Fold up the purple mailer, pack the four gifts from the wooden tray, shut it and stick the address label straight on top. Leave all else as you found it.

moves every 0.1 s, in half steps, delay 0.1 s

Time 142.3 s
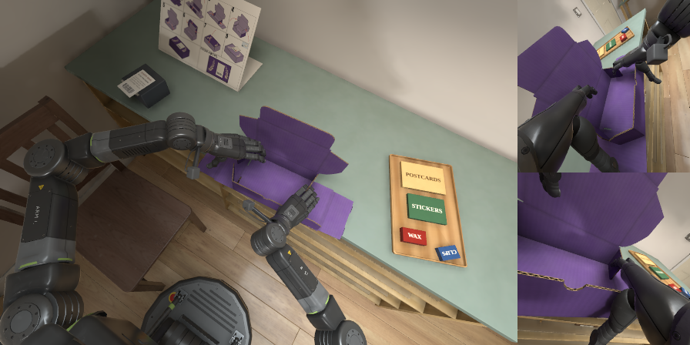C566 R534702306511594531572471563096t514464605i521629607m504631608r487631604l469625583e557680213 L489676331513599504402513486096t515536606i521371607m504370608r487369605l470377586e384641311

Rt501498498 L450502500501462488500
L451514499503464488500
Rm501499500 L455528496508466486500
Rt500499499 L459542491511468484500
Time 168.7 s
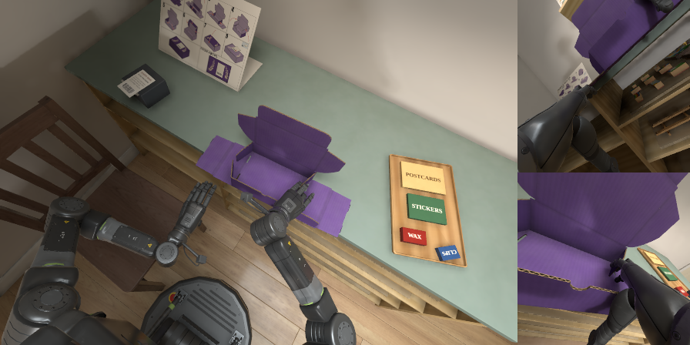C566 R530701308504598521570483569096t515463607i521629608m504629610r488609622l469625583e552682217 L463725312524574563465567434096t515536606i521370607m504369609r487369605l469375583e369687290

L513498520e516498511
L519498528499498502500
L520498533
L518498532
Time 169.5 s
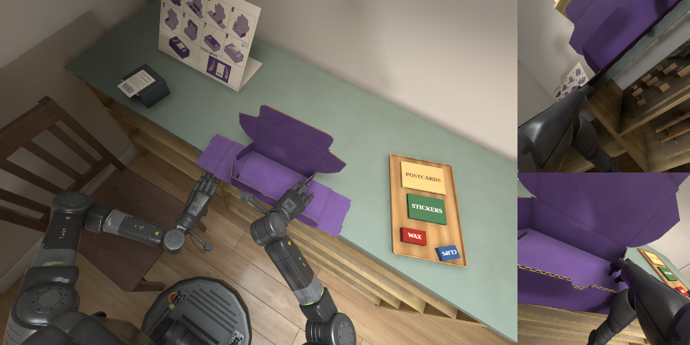C566 R530701308504598521570483569096t515463607i521629608m504629610r488608622l469625583e552682217 L467723322525575561464566434096t515536606i521370607m504370609r487369605l469375583e371684293

L493442504484528498500
L496438499482532497500m500497497e446420506
Rr499497499 L501440496480532498500m500495497
Rr498498499 L506444493479530500500m500494496
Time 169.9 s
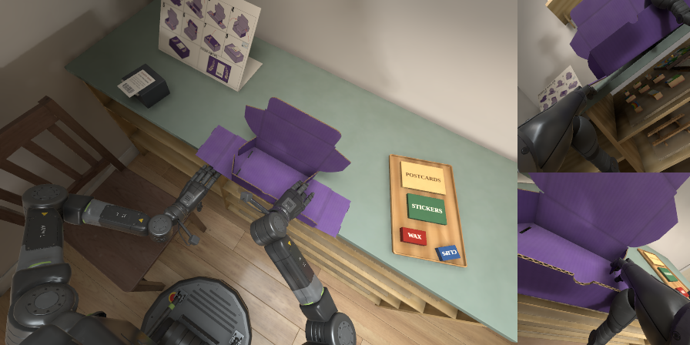C566 R530701309504598521570482569096t515463607i521630607m505630609r488610622l469625583e553682217 L466714323535580548453559435096t515536606i521370607m504374610r487369605l469375583e361672295

Rr497495500 L508452492479526502500m501494496
Rr496488503 L509460490478524504500m502494496
Rr495484505 L508468492482518503500m503494496
L507478496489514503500m504493496
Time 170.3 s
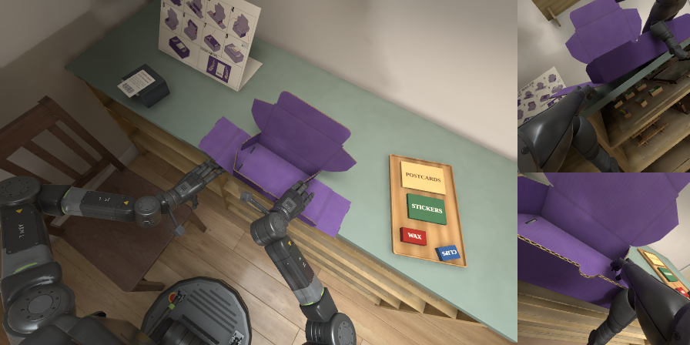C566 R530701309504598521570482569096t515463607i521631607m505629609r488613618l469625583e553682217 L467705320541587527440548436096t515536606i521370607m502372609r487369605l469375583e355660295

L505488497
Ri496500499m507499500r498489503 Lm500501501
Lm499503502
Lm499503502
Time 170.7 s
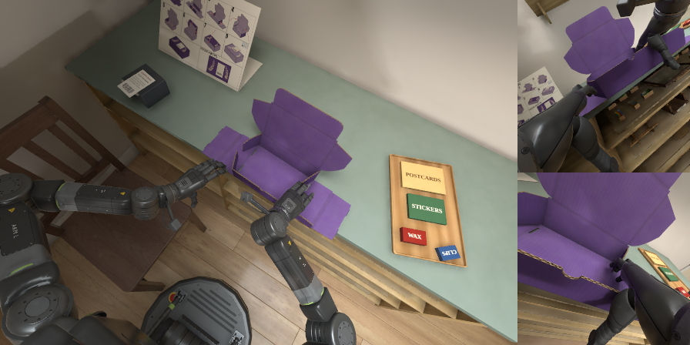C566 R530702308504598520570483569096t515463607i522629608m504627610r486610620l469625583e553682217 L468702320542589520436545438096t515536606i521370607m505366606r487369605l469375583e354657295

hold
hold
Rm507499501
Rr498490503 L501500496
hold
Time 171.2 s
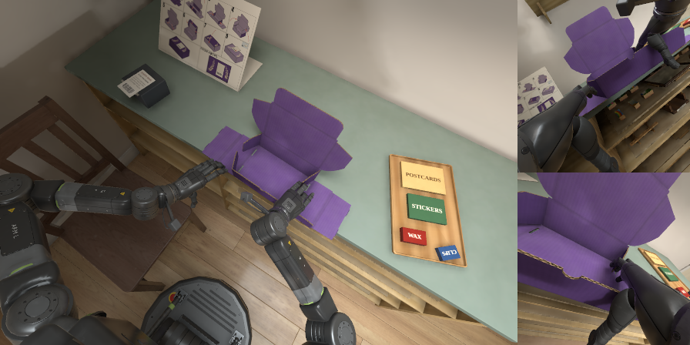C566 R530702308504598520570483569096t515463607i522629608m504627610r486610620l469625583e553682217 L468702320542589520436545438096t515536606i521370607m504369608r487369605l469375583e354657295

hold
hold
L492494508499500502500
L479490517501502504500
L461484527500502508500
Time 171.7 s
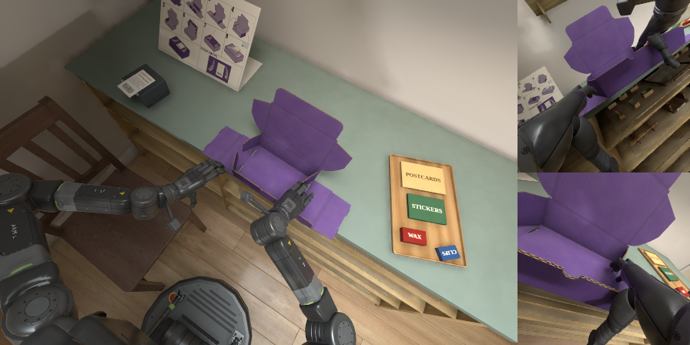C566 R530702308504598520570483569096t515463607i522629608m504627610r486610620l469625583e553682217 L467702321541589520435544438096t515536606i521370607m504369608r487369605l469375583e354657295

L453480533499504510500
L451476540499502512500
L458476544498502516500
L482476549492500523500
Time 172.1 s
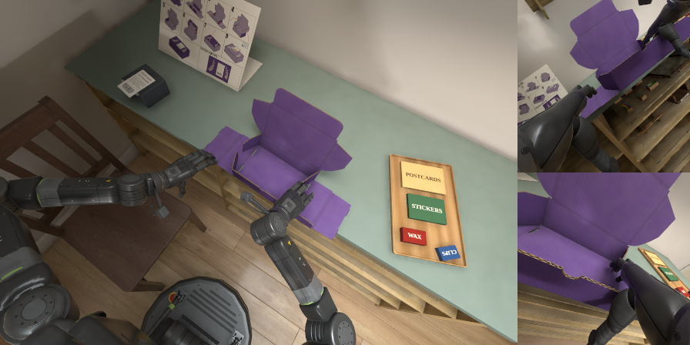C566 R530702308504598520570483569096t515463607i522629608m504628610r486610620l469625583e553682217 L457699328535592519431539439096t515536606i521370607m504369608r487369605l469375583e348651291

L506474554488498528500
L524474555483496532500e564484553
L530472554482496534500
L534470557480494536500
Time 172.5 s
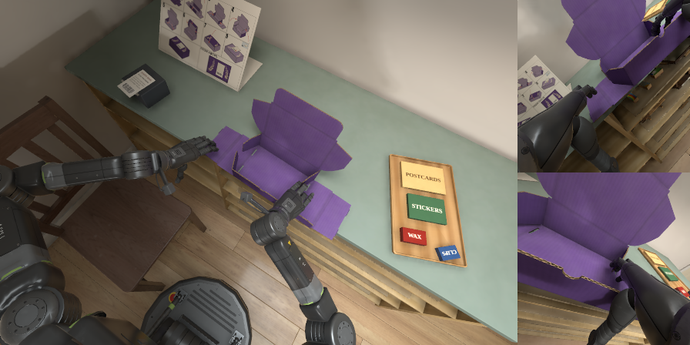C566 R530702308504598520570483569096t515463607i522629608m504627610r486610620l469625583e553682217 L458694339515598510426518435096t515536606i521370607m504369608r487369605l469375583e354648296

L532472557480494536500
L533472559481494536500
L534476557483496532500
L537486554487496525500
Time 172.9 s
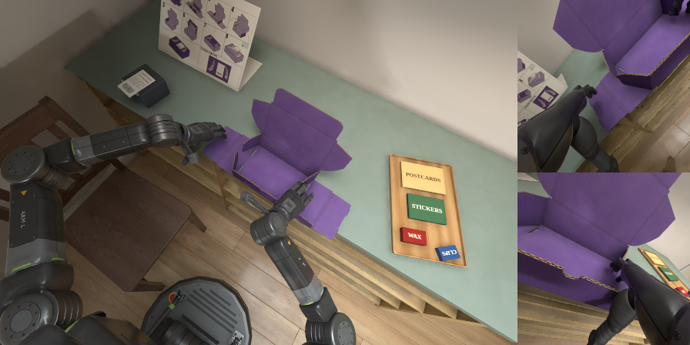C566 R530702308504598520570483569096t515463607i522629608m504627610r486610620l469625583e552682217 L463689351490599496428490432096t515536606i521370607m504369608r487369605l469375583e373643307

L537496554493498517500e586486520
L536508556497498510500e577494513
L537514554e568502509
L533524545
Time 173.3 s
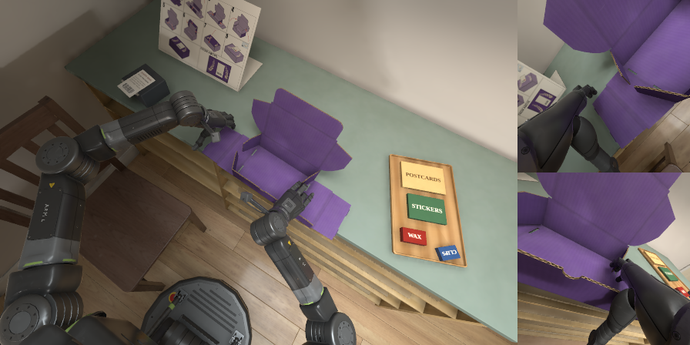C566 R530702308504598520570483569096t515463607i522629608m504627610r486610620l469625583e552682217 L470689362480597489430478432096t515536606i521370607m504369608r487369605l469375583e392640312

L526528534
L515532521502500499500
L506532508
L502528499
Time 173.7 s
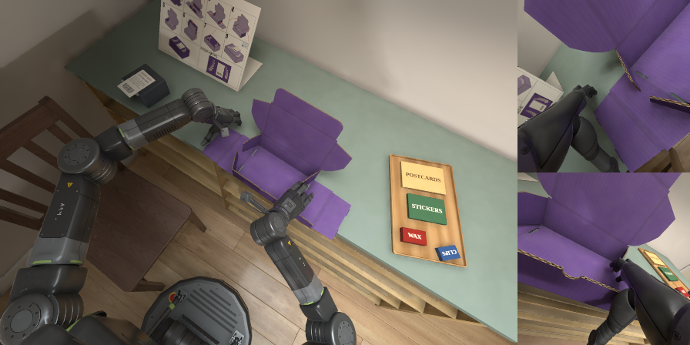C566 R530702308504598520570483569096t515463607i522629608m504627610r486610620l469625583e552682217 L474695368480597490430479431096t515536606i521370607m504369608r487369605l469375583e402643313

L501520498
L497510495
L494504490
L492500485m500501501
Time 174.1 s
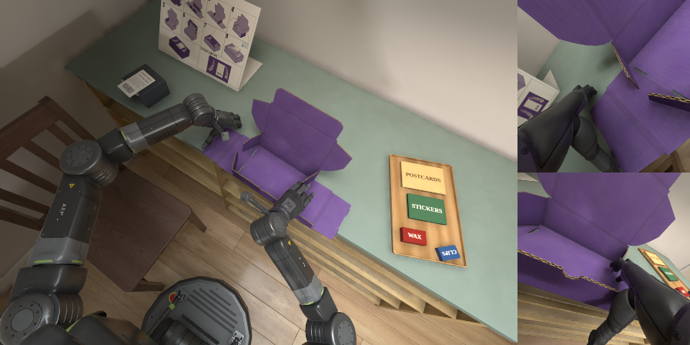C566 R530702308504598520570483569096t515463607i522629608m504627610r486610620l469625583e552682217 L474699368481598490430479431096t515536606i521370607m504368607r487369605l469375583e401645313

R501512496496498507500 L489500480
L487500480
R501512496496496507500 L486500477m500503502
R502512494496494507500 L487498480
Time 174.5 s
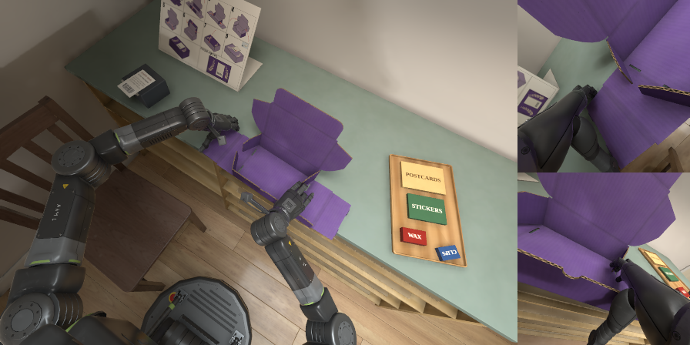C566 R530702308503598520570483570096t515463607i522629608m504627610r486610620l469625583e553682217 L472699365481598491430480431096t515536606i521370607m504368607r487369605l469375583e397646313

R502512492496494507500 L488498478
R502512492496494505500 L488500478m500503502
R502512494496494505500 L488500478
R502512494496494507500 L487500480i501501501e482492497
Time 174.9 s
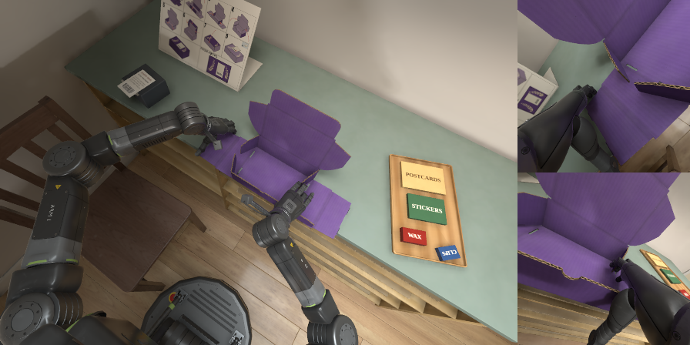C566 R530702308503598520567483572096t515463607i522628608m504627610r486610620l469625583e553682216 L469699361481598491430480431096t515536606i521370606m504369608r487369605l469375583e392646312

L487500480
R501512496496496507500 L487500480
L487500480i501501502
L490500483m501503501
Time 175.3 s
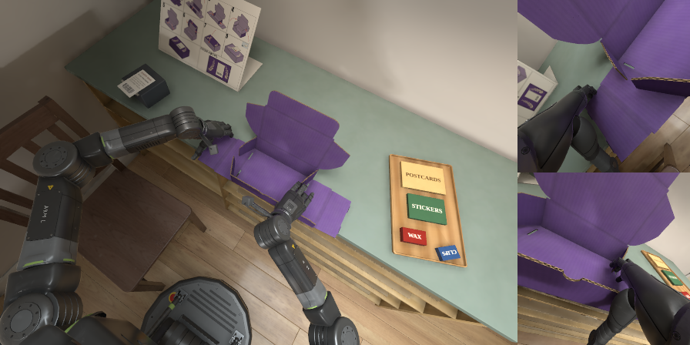C566 R530702307502598520565483574096t515463607i522628608m504627610r485610620l469625583e554682215 L467699357481598491430480431096t515536606i521369606m503369608r487369605l469375583e388644312

L493500488i501502502
L498492493
L501484496
L504470501i500502501
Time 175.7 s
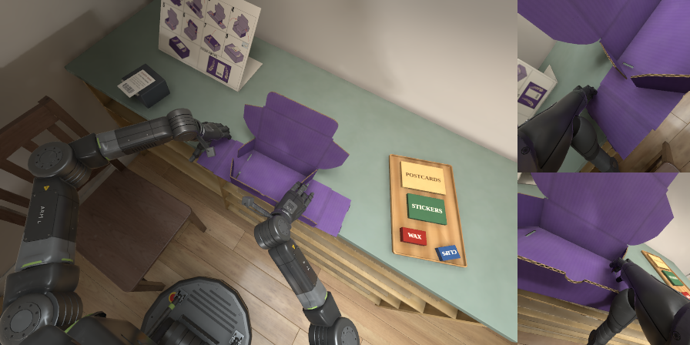C566 R530702307502598521565483574096t515463607i522628608m504627610r485610620l469625583e554682215 L465698355481598491430480431096t515536606i522370608m504371609r487369605l469375583e386644311

L505460504i499500499m500499500
L505460504m500498499
L506470502
hold
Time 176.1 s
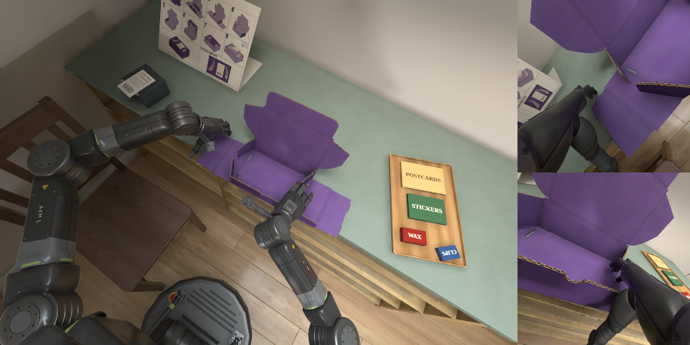C566 R530702307502598521565483574096t515463607i522628608m504627610r485610620l469625583e554682215 L466692356481598490430479431096t515536606i521371607m504370609r487369605l469375583e387642311

hold
L500498500
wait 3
R501512496 L500500494505500497500
R501512496494500507500 L497504487508498492500
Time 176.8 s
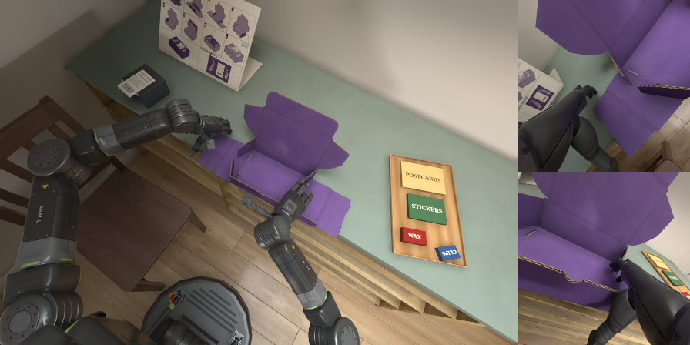C566 R530702307502598521565483574096t515463607i522628608m504627610r485610620l469625583e554682215 L466691356480598490430479431096t515536606i521371607m504370608r487369605l469375583e387642311

R501514496492500508500 L492510477515498483500
R499514496 L490514468521498477500
R500514494492500508500 L487518463524496474500
R500514494491500510500 L490518462527496472500
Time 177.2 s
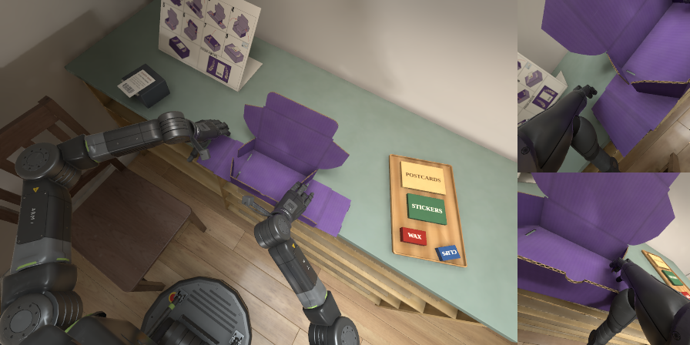C566 R530702307502598519566484574096t515463607i522628608m504627610r485611619l469625583e554682215 L465693353490600500430493429096t515536606i521371607m504370608r487369605l469375583e378644309

R500514494491498510500 L490518460527496472500
R500516494491498510500 L489520459527496470500
R500516494491500510500r499487504 L489520459527496470500
L488522461527496472500
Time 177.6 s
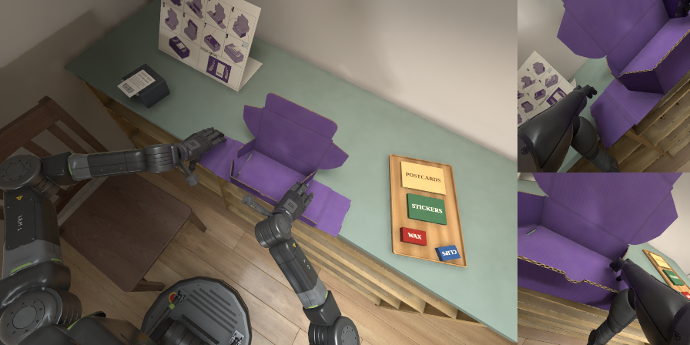C566 R530702307501598517565486574096t515463607i522628608m504628610r485613619l469625583e554681215 L463697346510598519434521428096t515536606i521371607m504370608r487369605l469375583e365649303

Rm506497501r498486504 L492516469521496477500
Ri496501499r498485504 L497508482512498487500
L502500494
Ri496502499
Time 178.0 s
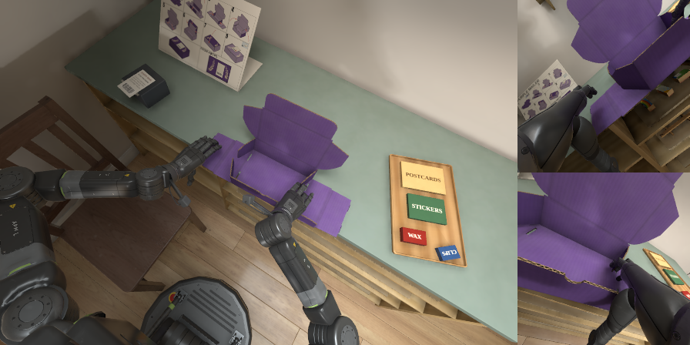C566 R530702307500599517566487574096t515463607i522628608m504629610r486613619l469625583e554681216 L462700340525591533440541431096t515536606i521371607m504370608r487369605l469375583e358654298

R501498498500500500500 L501498498500500500500
hold
Ri496500499r499489503
Rr499497501
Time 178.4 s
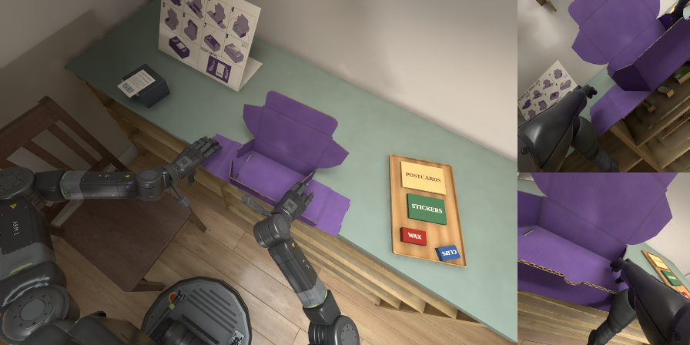C566 R530701307503598518566485574096t515463607i522630608m505627610r484605621l469625583e554681216 L462700340525591533440542431096t515536606i521371607m504370608r487369605l469375583e358654298

Ri496499499r499498501
R501504498i496499500m507499501r499499501
R501512496496500507500m507498501 L498504491505498495500
R500522494490498512500r499500500 L495510482514498487500
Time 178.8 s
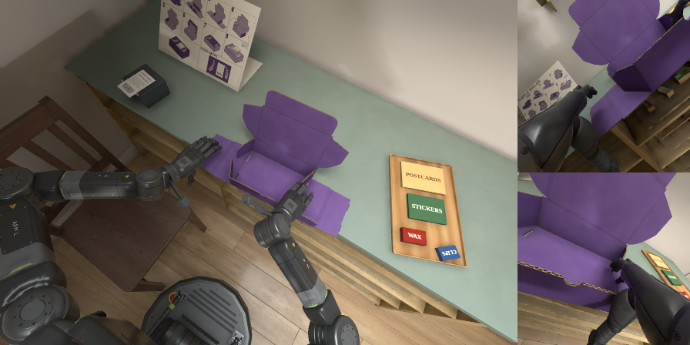C566 R530701307502598518566486574096t515463607i522628608m505627610r484606621l469625583e554681216 L462700340525591533440542431096t515536606i521371607m504370608r487369605l469375583e357654298

R500526492490498514500m506497501r498500500 L492520469520496481500
Ri496501499m506498501r498491503 L494528461525496476500
L500536454528494475500
L504530464522494481500
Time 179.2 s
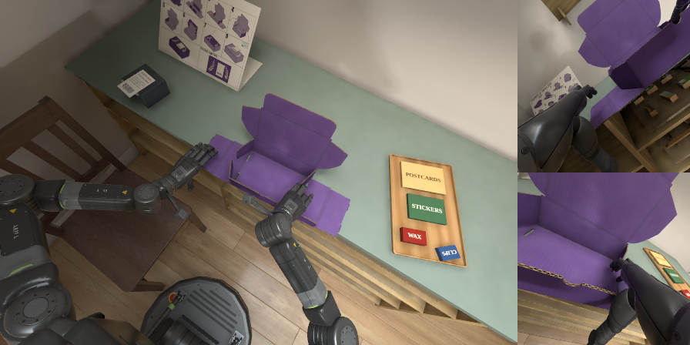C566 R529701306499599516566489574096t515463607i522628608m505628610r485610619l469625583e554681216 L461703335535582545448557436096t515536606i521371607m504370608r487369605l469375583e354659294

Rr498489503 L505514481511498491500
L503502497
L502500501500500500500
hold
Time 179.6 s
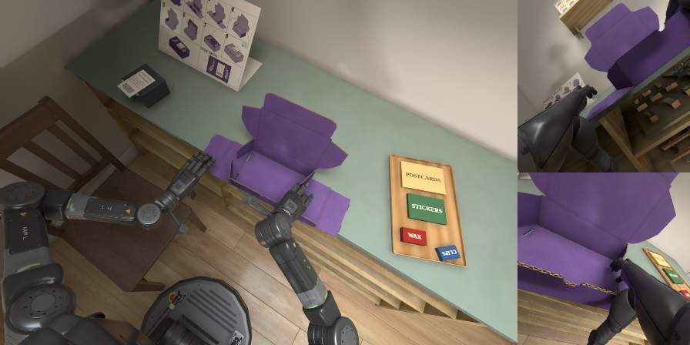C566 R529701306500599516566488574096t515463607i522628608m505628610r485609620l469625583e554681216 L461706331540574554455567442096t515536606i521371607m504370608r487369605l469375583e355665293

hold
R502500501500500500500
hold
Rr498491503
